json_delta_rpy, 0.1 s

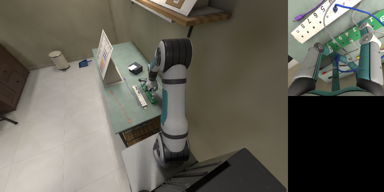R 551 -165 72, 3 2 -100, 5 -100 -2, 5, tips 0 -10 132, 89 -29 145, 8 11 133, -6 6 131, -89 -29 145. Base. Head -25 51. Camera 11 154 780, 57 -27 -78, -42 -91 0

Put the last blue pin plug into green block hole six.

{"arm": {"grip": 0.00}}
